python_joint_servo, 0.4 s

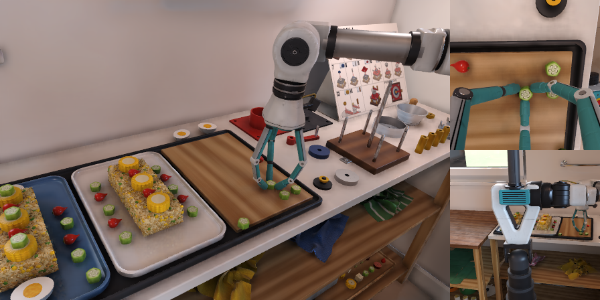R joints 79 72 -80 106 -96 86 71, 472 -339 28, 0 0 -100, -79 61 1, 18, tips 0 -15 200, 14 8 200, -14 8 200. Torso joints 278. Camera 112 162 458, 61 -60 -51, -66 -75 9
arm.servo_j([1.382, 1.259, -1.391, 1.844, -1.681, 1.506, 1.236])
arm.gripper.move(0.018)
arm.move_thumb(0.000, -0.015, 0.200)
arm.move_index(0.014, 0.008, 0.200)
arm.move_middle(-0.014, 0.008, 0.200)
torso.move(0.278)

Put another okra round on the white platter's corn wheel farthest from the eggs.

arm.servo_j([1.405, 1.263, -1.375, 1.851, -1.664, 1.540, 1.236])
arm.gripper.move(0.002)
arm.move_thumb(0.000, -0.013, 0.199)
arm.move_index(0.010, 0.006, 0.199)
arm.move_middle(-0.010, 0.006, 0.199)
